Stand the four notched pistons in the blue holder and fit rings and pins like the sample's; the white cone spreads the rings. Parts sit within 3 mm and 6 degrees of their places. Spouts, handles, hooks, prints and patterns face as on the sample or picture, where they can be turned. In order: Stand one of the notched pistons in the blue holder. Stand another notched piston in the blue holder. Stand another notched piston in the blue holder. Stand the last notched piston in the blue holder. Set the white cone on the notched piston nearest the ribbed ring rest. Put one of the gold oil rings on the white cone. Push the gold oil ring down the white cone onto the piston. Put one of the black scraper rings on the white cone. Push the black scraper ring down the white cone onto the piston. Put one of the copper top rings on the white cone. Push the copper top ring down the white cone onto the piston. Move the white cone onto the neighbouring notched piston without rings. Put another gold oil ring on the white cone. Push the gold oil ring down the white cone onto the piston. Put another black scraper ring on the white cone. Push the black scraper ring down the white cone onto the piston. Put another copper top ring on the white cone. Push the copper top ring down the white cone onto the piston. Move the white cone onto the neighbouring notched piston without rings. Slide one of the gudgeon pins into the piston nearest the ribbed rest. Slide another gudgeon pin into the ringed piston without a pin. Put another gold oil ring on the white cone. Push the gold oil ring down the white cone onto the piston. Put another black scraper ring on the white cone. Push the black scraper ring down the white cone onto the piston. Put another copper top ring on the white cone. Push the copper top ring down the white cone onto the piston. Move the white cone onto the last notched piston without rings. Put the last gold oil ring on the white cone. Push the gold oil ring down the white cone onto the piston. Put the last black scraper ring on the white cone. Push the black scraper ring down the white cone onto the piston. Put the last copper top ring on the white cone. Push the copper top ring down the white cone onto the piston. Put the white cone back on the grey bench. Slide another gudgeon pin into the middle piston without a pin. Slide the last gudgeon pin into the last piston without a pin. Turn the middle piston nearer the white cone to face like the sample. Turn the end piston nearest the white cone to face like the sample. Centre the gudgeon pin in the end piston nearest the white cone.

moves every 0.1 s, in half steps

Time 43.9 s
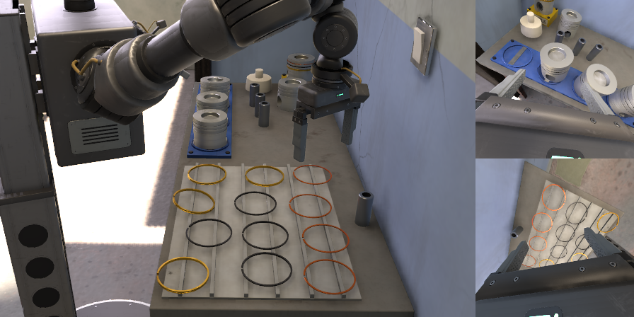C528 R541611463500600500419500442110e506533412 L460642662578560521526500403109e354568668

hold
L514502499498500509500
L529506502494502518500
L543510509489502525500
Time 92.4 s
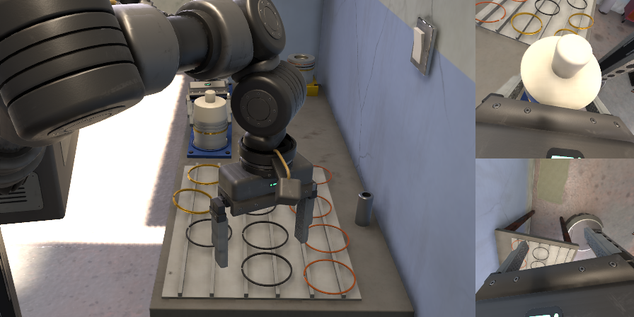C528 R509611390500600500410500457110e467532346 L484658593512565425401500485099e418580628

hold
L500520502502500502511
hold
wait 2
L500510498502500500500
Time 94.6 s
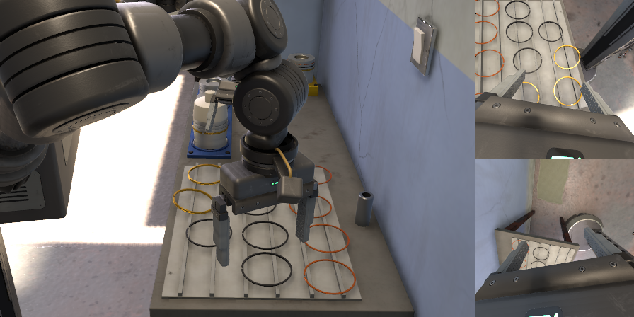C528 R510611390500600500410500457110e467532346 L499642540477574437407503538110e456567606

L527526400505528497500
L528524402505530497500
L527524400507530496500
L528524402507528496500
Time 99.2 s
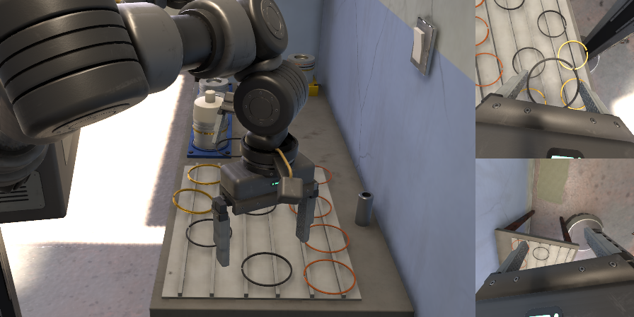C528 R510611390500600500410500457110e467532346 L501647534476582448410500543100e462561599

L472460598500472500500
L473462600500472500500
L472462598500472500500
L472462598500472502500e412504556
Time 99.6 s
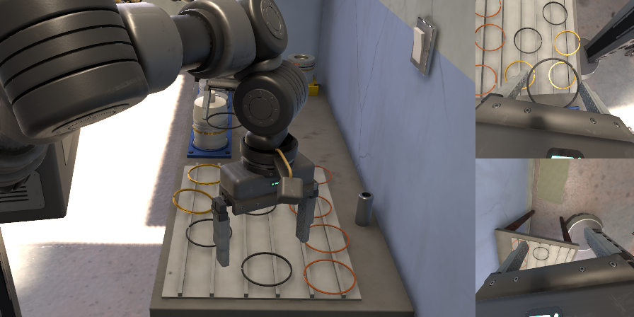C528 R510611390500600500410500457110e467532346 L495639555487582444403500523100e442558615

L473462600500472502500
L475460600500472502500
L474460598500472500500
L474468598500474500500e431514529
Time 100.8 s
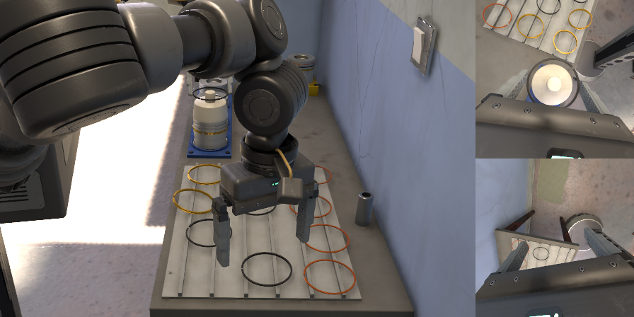C528 R510611390500600500410500457110e467532346 L484636594509582443401500485100e414566628

hold
L502510498
L501524496
L502534498
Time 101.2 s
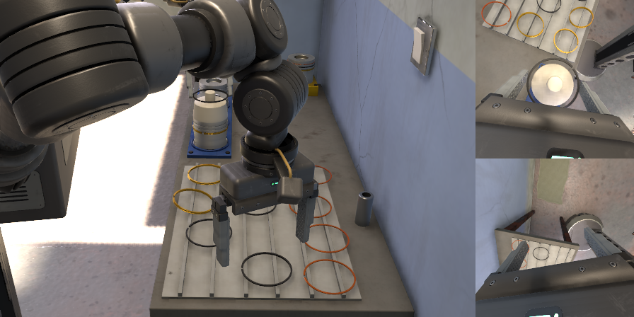C528 R510611390500600500410500457110e467532346 L484638593509582443401500485100e415567628

L500538500
L500536500
L500530500500500500506
L500516500
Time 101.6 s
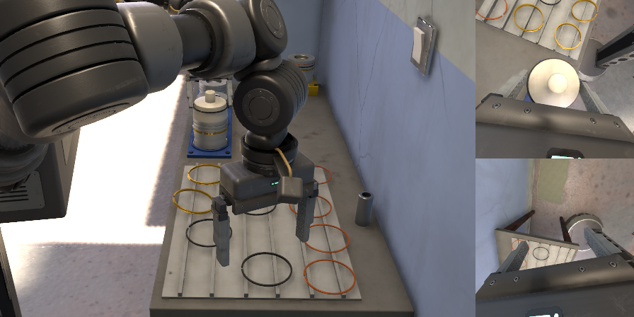C528 R510611390500600500410500457110e467532346 L484645593508582443401500485100e416570628

hold
hold
hold
L500492498
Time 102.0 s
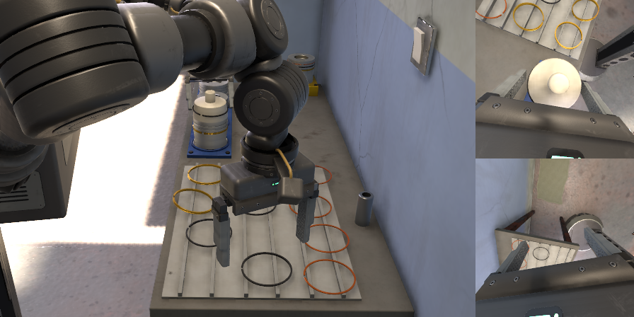C528 R510611390500600500410500457110e467532346 L484646593508582443401500485106e416571628

L500484498
L500482498
L500486498
hold
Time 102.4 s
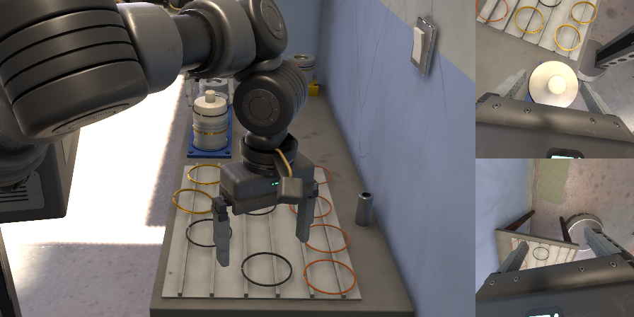C528 R510611390500600500410500457110e467532346 L484643593509582443401500485106e415570628

hold
L498500500500500500490
hold
L500498500
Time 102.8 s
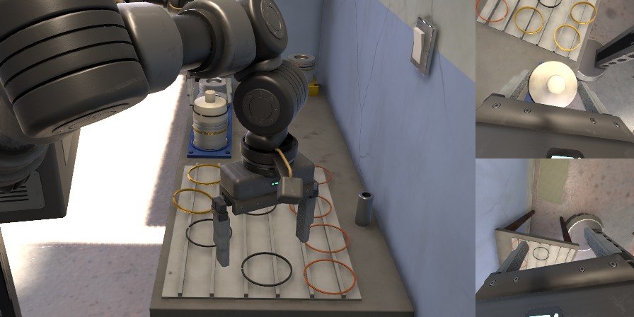C528 R510611390500600500410500457110e467532346 L484643593509582443401500485096e415569628

hold
L500502500
L500518500
L500532500500500500503
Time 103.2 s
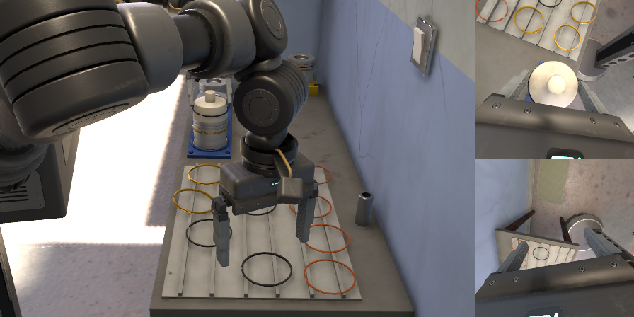C528 R510611390500600500410500457110e467532346 L484644593509582443401500485096e416570628

L500540500
L500544500
L500550500
L498560500
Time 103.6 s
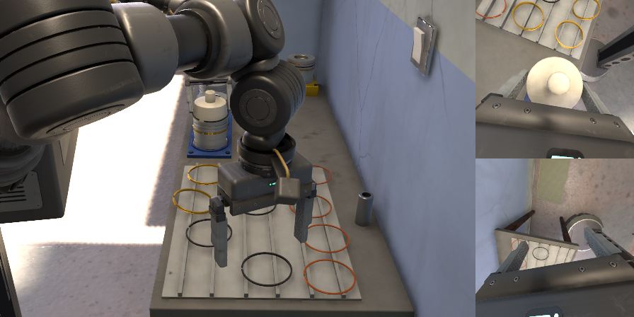C528 R509611389501600500410501456110e467532346 L484649593510582443401501485100e416572628

L500560500
L500542500
hold
L498508498
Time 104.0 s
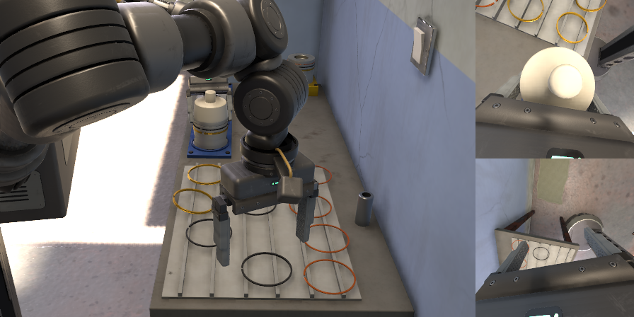C528 R510611390500600500410500456110e467532346 L484656593509582443401500485099e418575628

hold
hold
L500508498500500500510
hold
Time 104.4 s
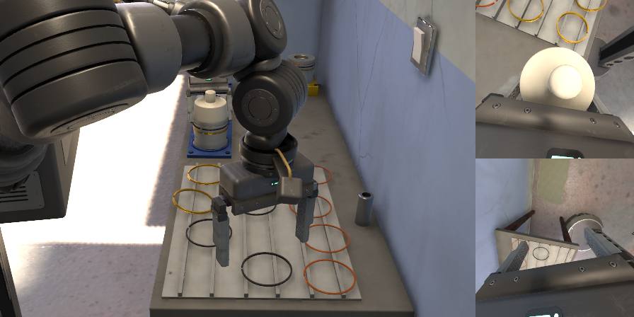C528 R510611390500600500410500457110e467532346 L484656593509582443401500485099e418575628

hold
hold
L500500500
L498478502
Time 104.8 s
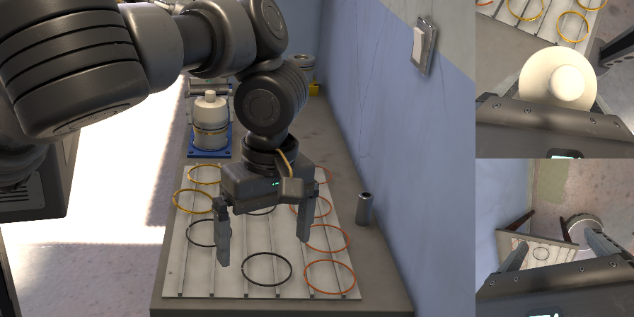C528 R510611390500600500410500457110e467532346 L484657593509582443401500485109e418575628

L500454500
L503426493
L507410484
L515410464498500500500
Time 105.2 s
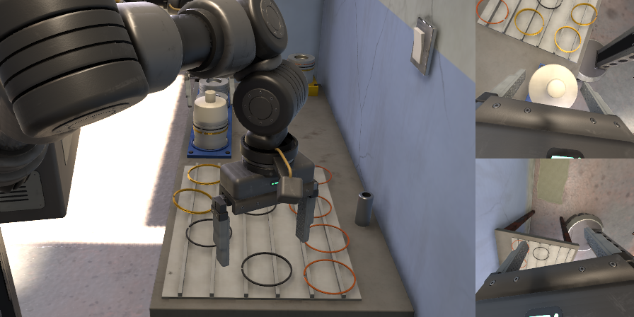C528 R510611390500600500410500457110e467532346 L484643592509582443401500484109e415570628

L526424441
L535452417496502501500
L540482403
L543504398496500499500e553496480
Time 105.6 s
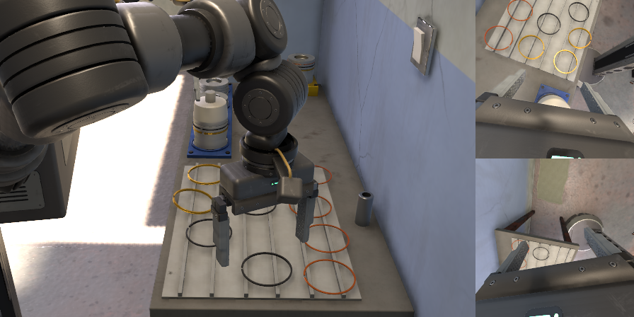C528 R510611390500600500410500457110e467532346 L492632573508581442401500485109e422566626

L543516398e558500477
L542520401496500499500e564506474
L541520399494500499500e567512471
L543520398e570514466
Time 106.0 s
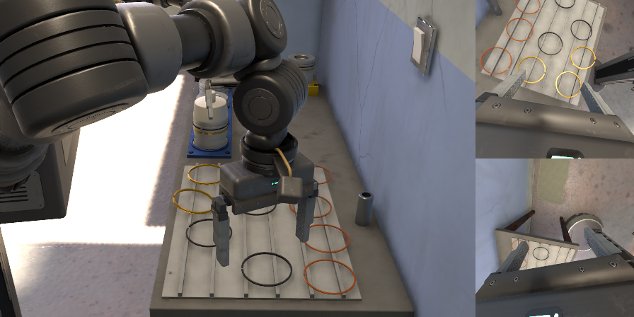C528 R510611390500600500410500457110e467532346 L502636552508579439401499485109e436567620

L545522398496498499500e573514459
L544522400496498499500
L542520401496500499500
L544520400495500497500
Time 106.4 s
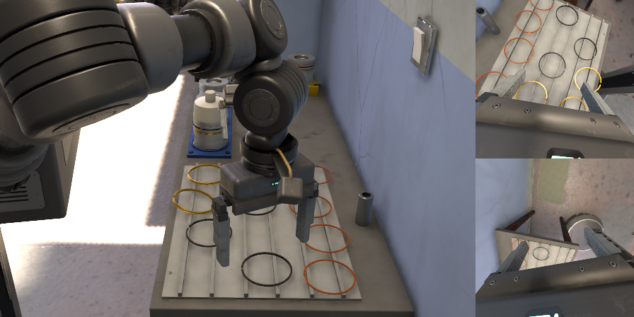C528 R510611390500600500410500457110e467532346 L510640533509578438401499485109e452570611

L543522398
L543520398496500499500
L544520400496500499500
L544520400e561518425
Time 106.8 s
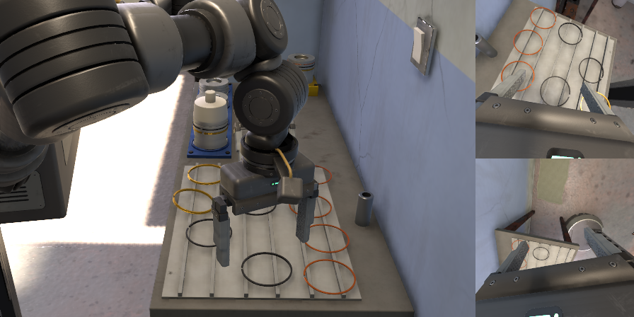C528 R510611390500600500410500457110e467532346 L520644512509576436401499485109e467575597

L542520401498498498500e557516422
L542520401496498499500e552522419
L542520401496500499500
L544520400496500499500
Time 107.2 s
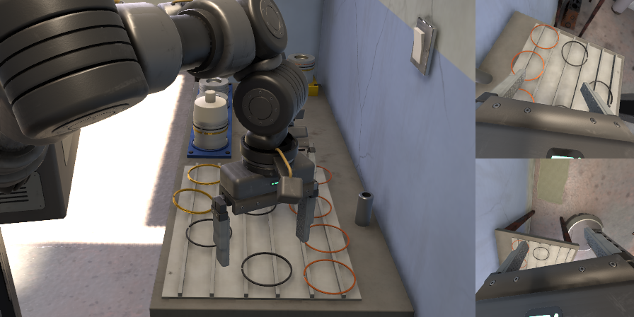C528 R510611390500600500410500457110e467532346 L529648491509574434401499485109e478579580

L544520400
L542520401498500498500
L542518401495500497500
L542520401
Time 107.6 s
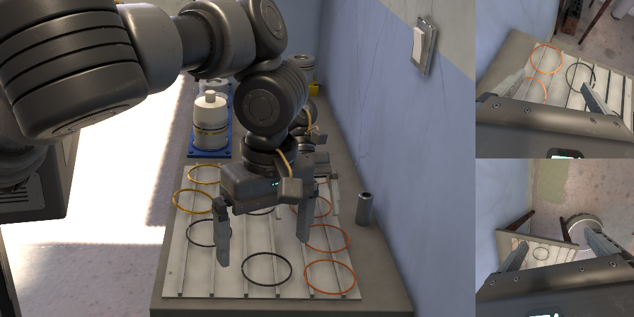C528 R510611390500600500410500457110e467532346 L539653467510572431401499485109e486585559

L544520400498498498500
L540528409498498498500
L534534423
L522540452498500498500
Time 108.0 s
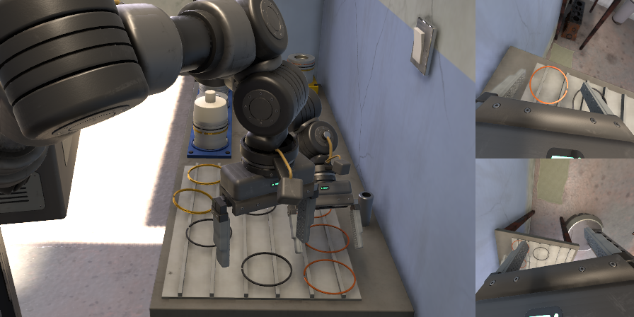C528 R510611390500600500410500457110e467532346 L547659448510571430401499485109e489591535

L512534481
L504524499
hold
hold
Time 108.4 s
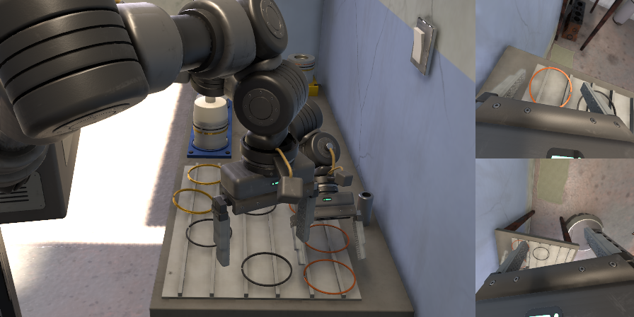C528 R510611390500600500410500457110e467532346 L548663447510571430401500485109e488595530

hold
L500512502500502500500
L500526502500504500500
L500536502500504500500
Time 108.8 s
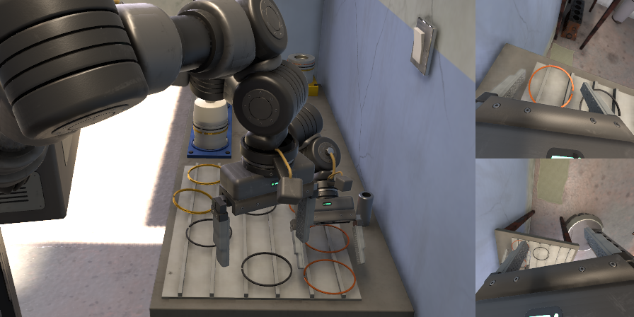C528 R510611390500600500410500457110e467532346 L548666447509571430401500487109e488597528

L500538502
L500534500500502500500
L500524500
L500512500
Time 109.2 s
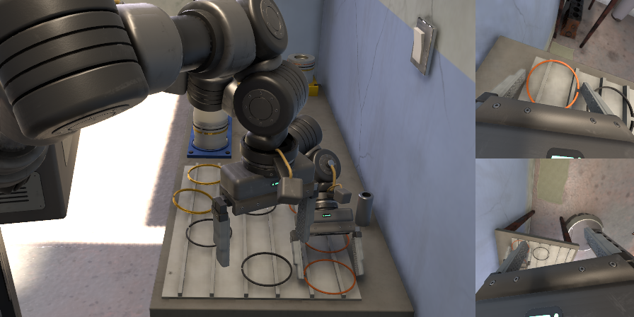C528 R510611390500600500410500457110e467532346 L548673448508571430401499488109e486601525

L500504502
hold
L498500502500500498490
hold
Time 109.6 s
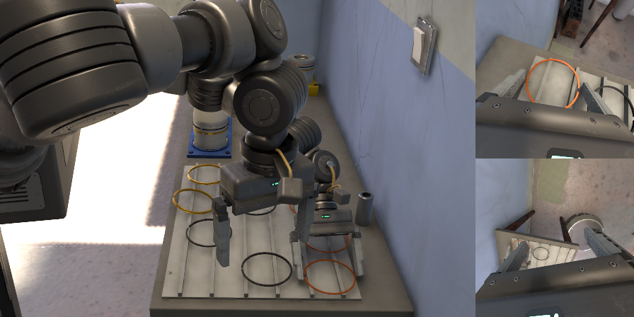C528 R510611390500600500410500457110e467532346 L548674448508571430401500488109e486602525

L500500500500500500500
hold
hold
hold
hold
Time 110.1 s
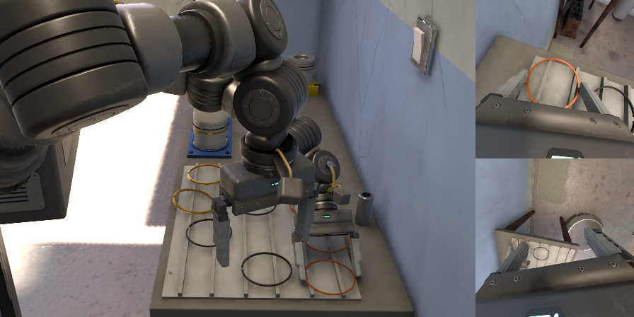C528 R510611390500600500410500457110e467532346 L548674447508571430401500488100e486602525

L498480509
L494460520
L482454547
L466460577
